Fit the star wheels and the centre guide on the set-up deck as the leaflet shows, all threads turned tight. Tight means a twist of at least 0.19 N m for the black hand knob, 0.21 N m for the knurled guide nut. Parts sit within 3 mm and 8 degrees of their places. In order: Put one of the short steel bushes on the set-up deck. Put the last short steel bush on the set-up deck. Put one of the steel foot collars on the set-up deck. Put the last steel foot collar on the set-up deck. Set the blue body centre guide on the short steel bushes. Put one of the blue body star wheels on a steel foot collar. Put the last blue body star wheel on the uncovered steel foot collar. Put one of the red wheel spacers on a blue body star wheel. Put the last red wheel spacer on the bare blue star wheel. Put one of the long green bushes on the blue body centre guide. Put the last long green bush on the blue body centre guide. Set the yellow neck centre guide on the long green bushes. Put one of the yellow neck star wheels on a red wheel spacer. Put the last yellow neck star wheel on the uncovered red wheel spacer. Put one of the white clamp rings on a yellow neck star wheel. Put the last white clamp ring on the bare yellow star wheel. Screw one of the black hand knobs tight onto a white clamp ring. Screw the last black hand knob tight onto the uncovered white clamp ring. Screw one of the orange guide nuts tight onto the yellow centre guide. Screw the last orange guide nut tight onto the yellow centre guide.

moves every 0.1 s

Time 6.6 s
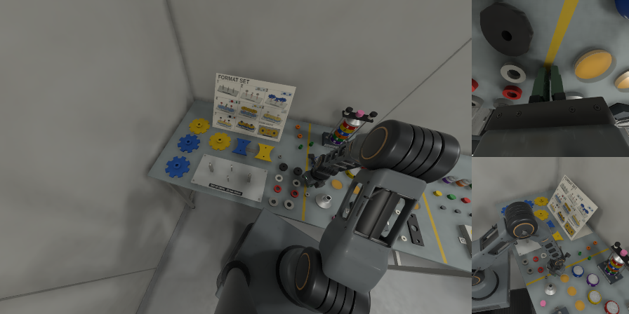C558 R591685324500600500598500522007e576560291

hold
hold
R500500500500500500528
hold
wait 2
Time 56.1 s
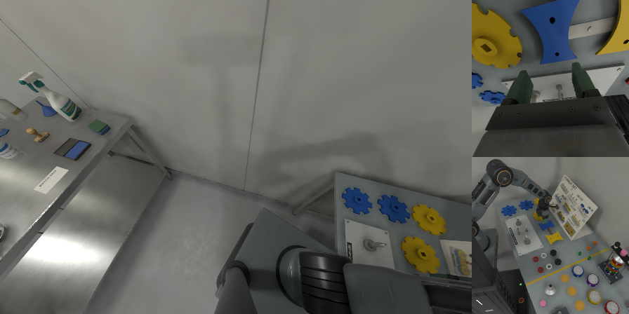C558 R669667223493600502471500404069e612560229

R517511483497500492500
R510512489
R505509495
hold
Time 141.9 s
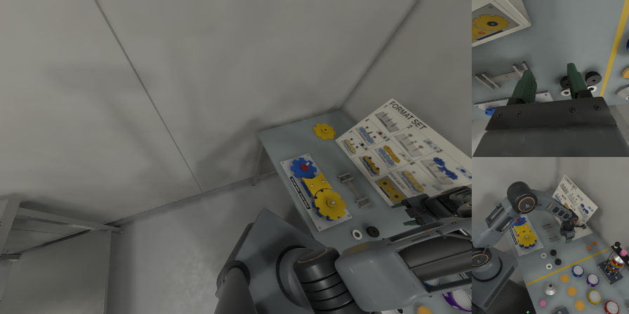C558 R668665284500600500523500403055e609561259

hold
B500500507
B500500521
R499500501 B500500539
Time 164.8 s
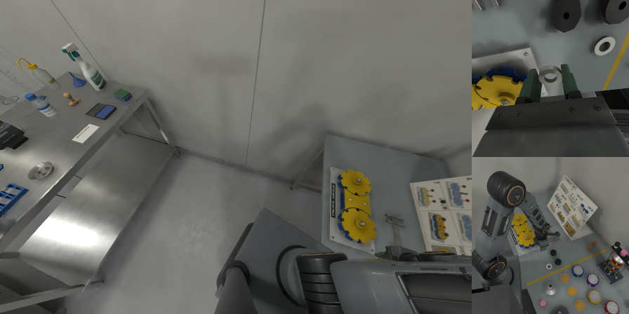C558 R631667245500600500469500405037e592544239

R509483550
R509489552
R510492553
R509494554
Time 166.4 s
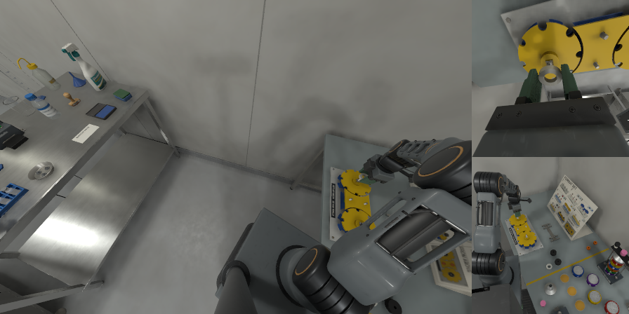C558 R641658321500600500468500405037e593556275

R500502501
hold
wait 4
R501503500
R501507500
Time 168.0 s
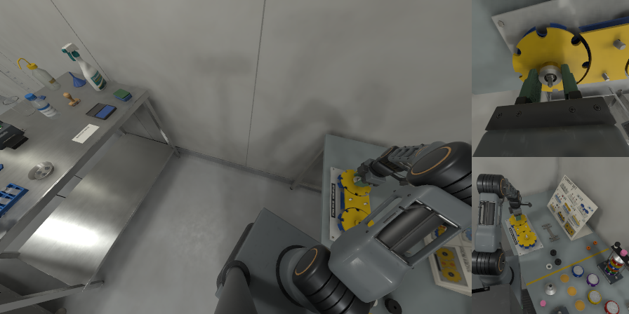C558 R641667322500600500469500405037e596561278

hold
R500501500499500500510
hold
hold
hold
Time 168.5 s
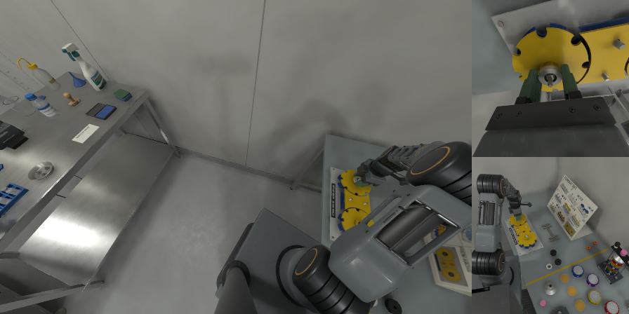C558 R641667322500600500469500405037e596561278

hold
R500500500
R500494500
R500486500
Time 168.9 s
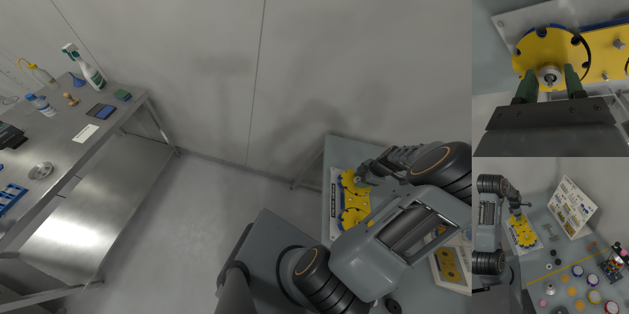C558 R641667322500600500469500405047e596561278

R500479492500500500506
R500476479
R500481464
R499493453
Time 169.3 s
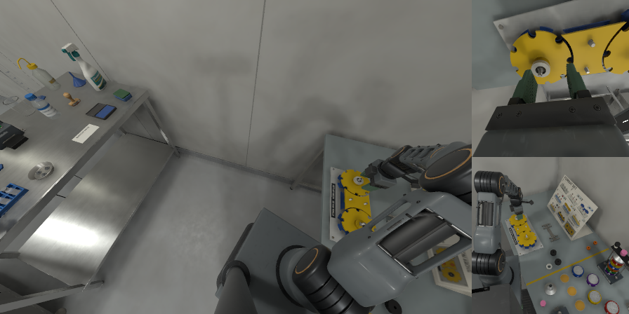C558 R641658314500600500469500405053e593554272

R497503448500500500500
R494506446
R492506445
R491506447
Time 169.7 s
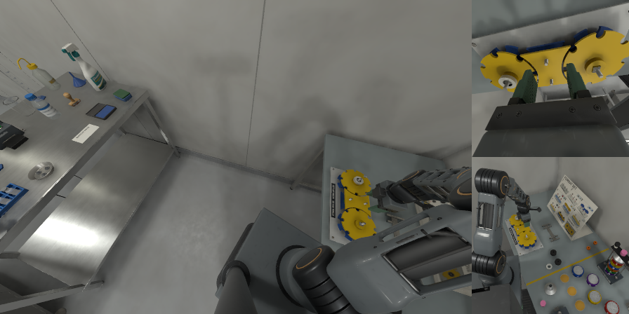C558 R639660294500600500469500405053e592548261

R490506448
R488506447
R488506447
R488506447
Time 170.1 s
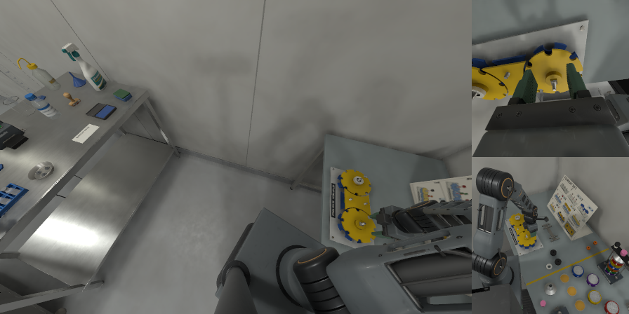C558 R634663270500600500469500405053e590544251

R488506447
R487506447
R487506447
R488506447
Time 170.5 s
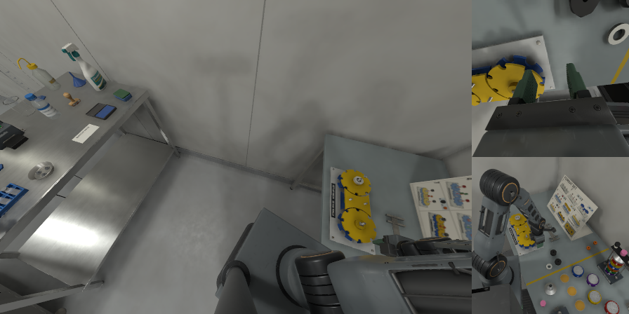C558 R629665248500600500469500405053e589542242

R488507447
R488507446500500500500
R488508449
R489510454
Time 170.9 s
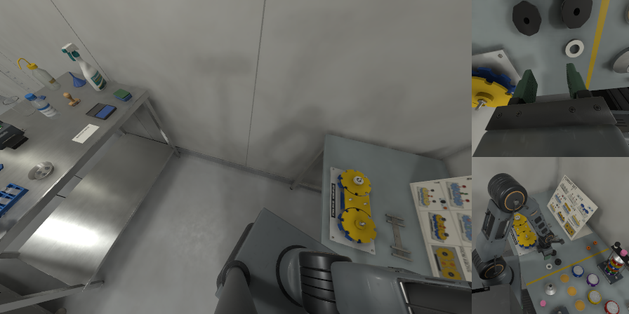C558 R625668228500600501469501405053e589542231

R492511464
R496511478
R499509489
hold
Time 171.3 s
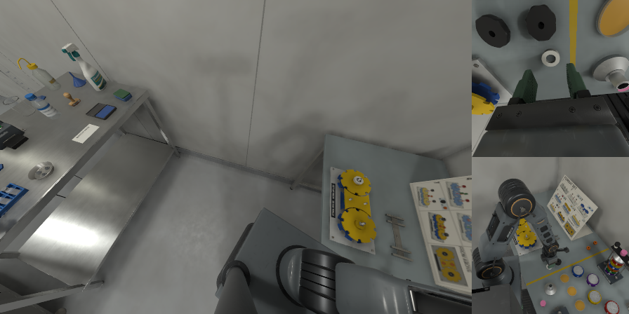C558 R621672216500600501469501405053e592544224

hold
hold
hold
hold
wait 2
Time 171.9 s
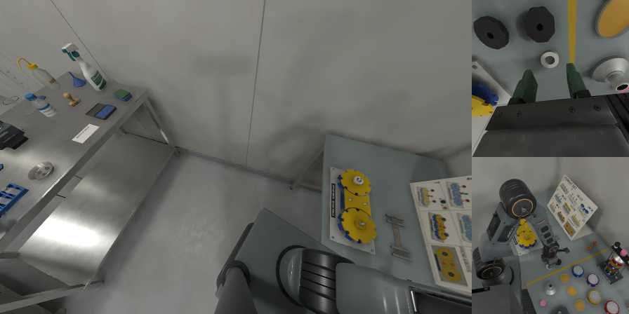C558 R622673215500600500469500405053e592544224

R500508500
R500517500
R501524501
R501526501
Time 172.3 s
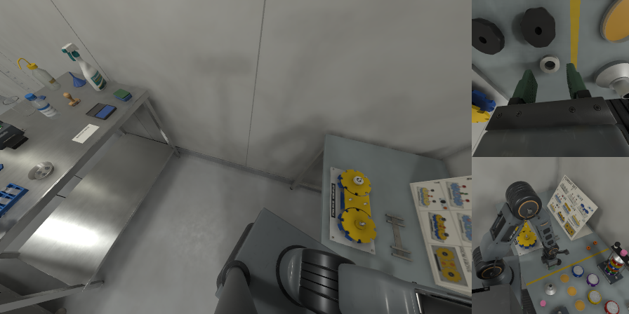C558 R622677215500600500469500405053e598548223

R500522500
R500515500
R500508500
hold
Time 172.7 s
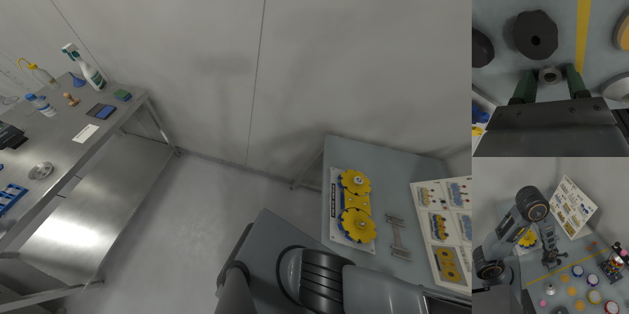C558 R622685216500600500469500405053e604554221

hold
R500499500500500500472
hold
hold
hold
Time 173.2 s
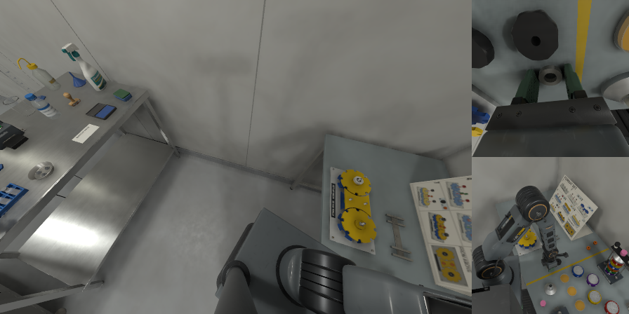C558 R622685216500600500469500405042e604554221

hold
hold
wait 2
R500495500
R500488500
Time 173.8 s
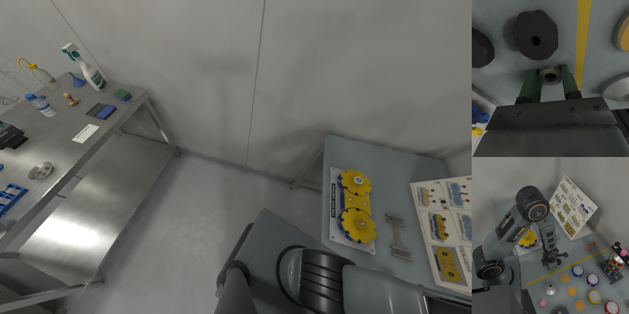C558 R622685216500600500469500405037e603553221

R500476500
R500466502
R501462513
R502464527
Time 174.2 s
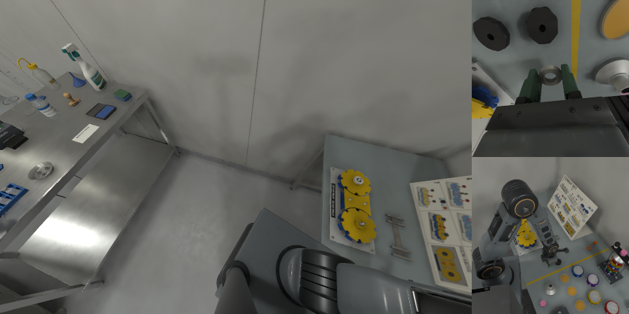C558 R622672218500600500469500405037e592544226

R503472540
R504479547
R503485551
R503488552
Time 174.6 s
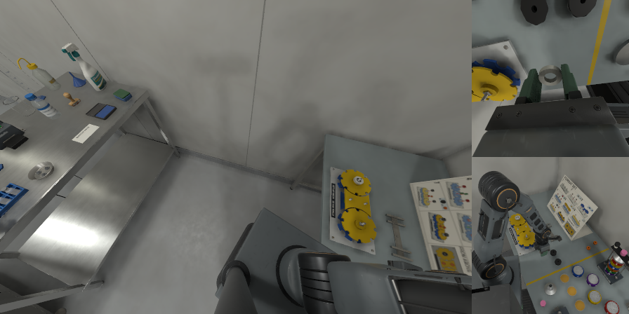C558 R623663235500600499469499405037e583539236

R504490553
R504490553
R504491553
R504492551
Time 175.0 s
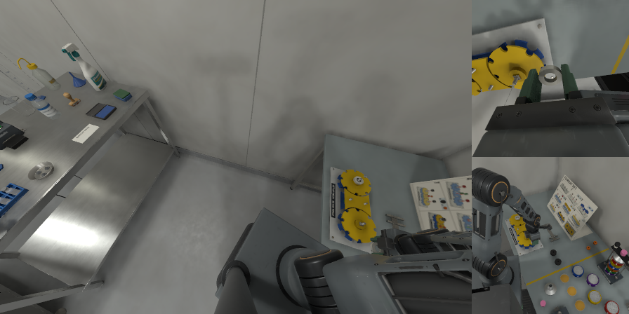C558 R625658256500600500469500405037e580538244

R503494549
R502497543
R502503530
R502506516
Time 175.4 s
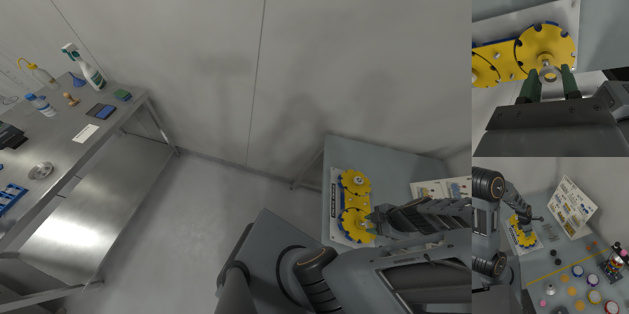C558 R626657273500600500469500405037e581539251

R501506506
R500502502500500500500
hold
hold
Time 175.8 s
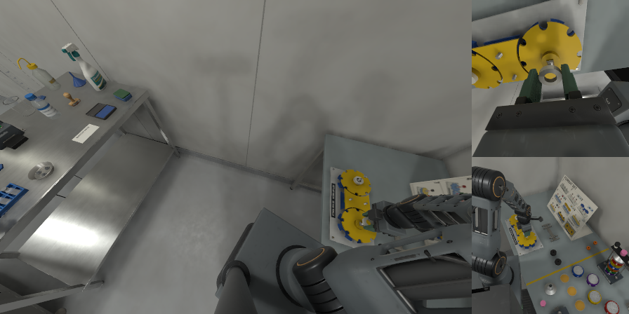C558 R626658275500600500469500405037e582540252

hold
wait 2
R500504500
R500508499
R500510499
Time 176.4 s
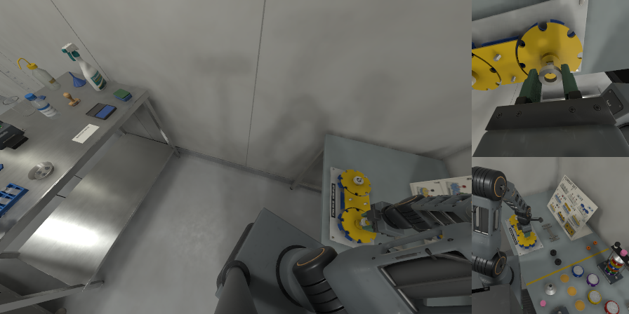C558 R626660275500600500469500405037e584541253

R501509500
R500512500
R500515500
R500514500
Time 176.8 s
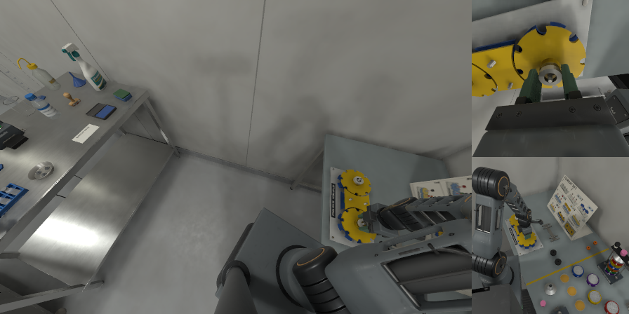C558 R626666275500600500469500405037e587543255

R500509500
R500505500
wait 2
R500501500500500500510
hold
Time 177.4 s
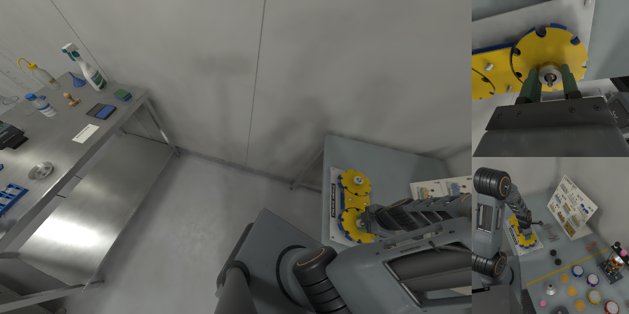C558 R626667275500600500469500405037e589544256

hold
hold
hold
R500499500
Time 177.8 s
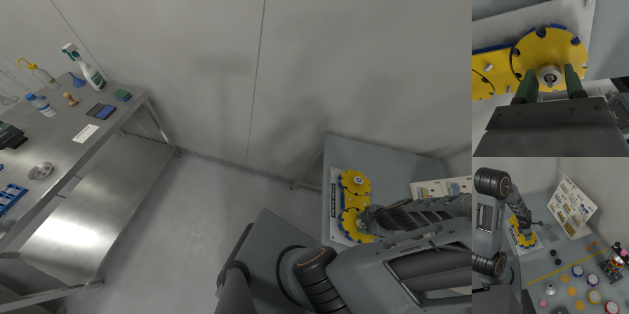C558 R626668275500600500469500405047e589544256

R500494500
R500485500
R503480493500497500511
R507480482500492500500
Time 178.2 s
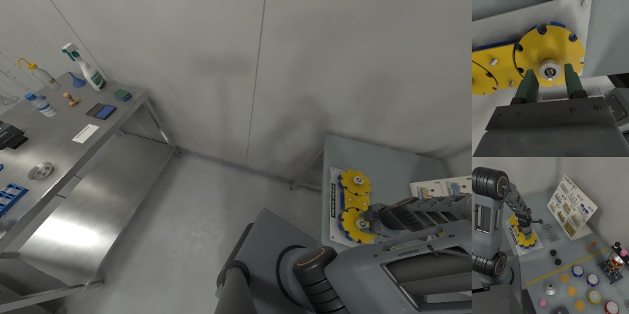C558 R626662274500600500470500405047e586542253

R511487472500480500500
R512496468500463500500
R513504465500452500500
R515508461500447500500
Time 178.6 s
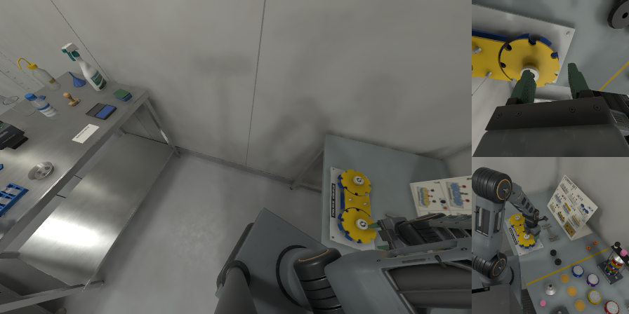C558 R631660261500600500516500401058e586541247

R516510457500446500500
R517511455500446499500
R517511456500446499500
R516511459500446499500
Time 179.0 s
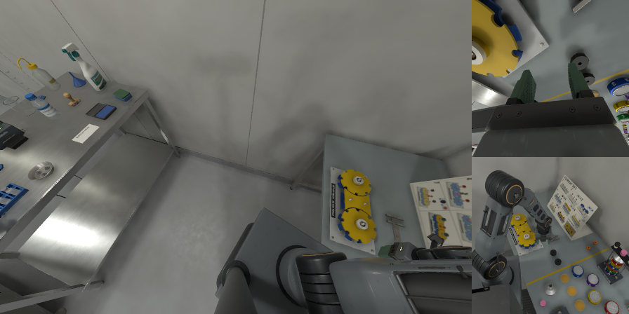C558 R638664244500600501580500440058e592544240

R514511464499451500500
R512512468499461500500
R509512475500474499500
R506512484
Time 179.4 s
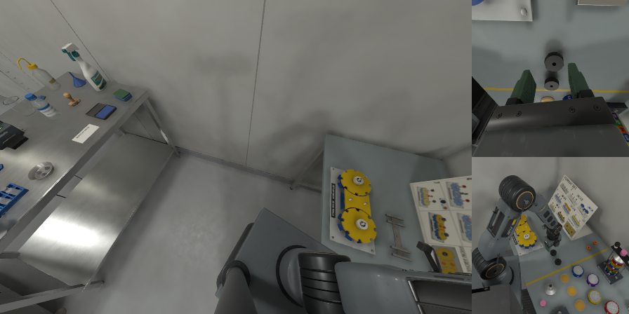C558 R642668231499600500599501489058e599548233

R503509492499497500500
R501505497499500500500
hold
hold
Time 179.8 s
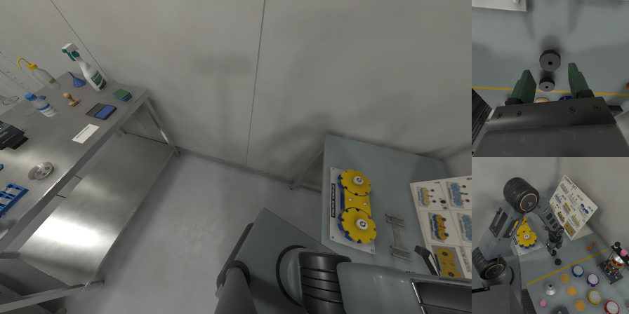C558 R644671228500600500600500495058e601549232

hold
hold
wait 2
R501507501
R501516501
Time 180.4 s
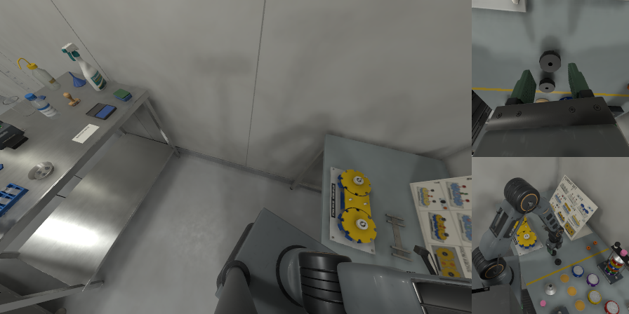C558 R644673228500600500600500494058e602550232

R500523501
R500524501
R499520501
R500515500
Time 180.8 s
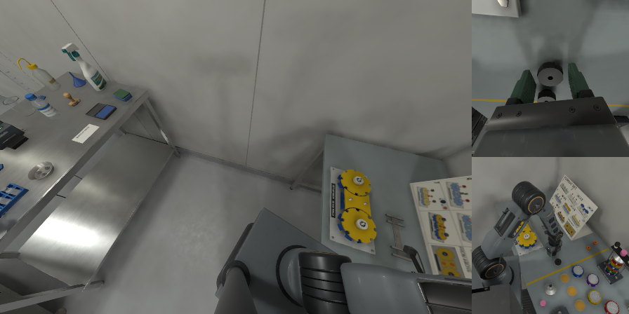C558 R644682229500600500600500494058e608556231

R500508500
hold
hold
R500500500500500500472
hold
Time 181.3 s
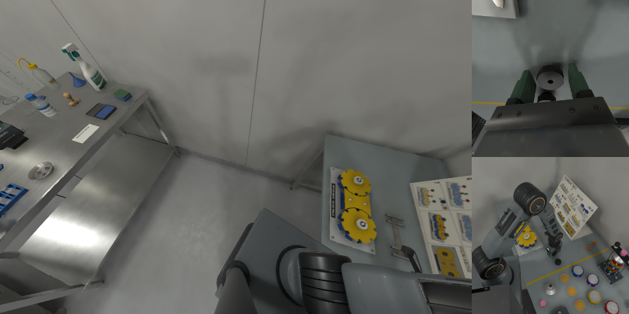C558 R644684229500600500600500494058e609557231

hold
hold
hold
hold
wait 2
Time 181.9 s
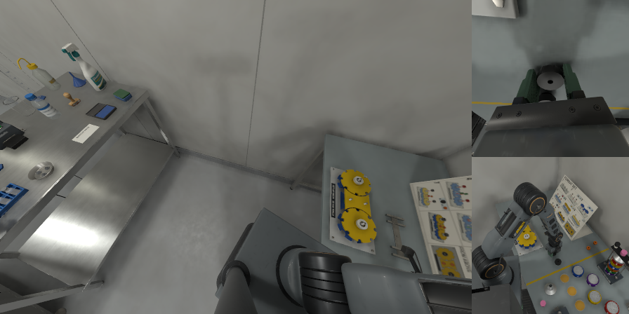C558 R644684229500600500600500494043e609557231

R500493500
R500485500
R500471501
R500460505500498500500
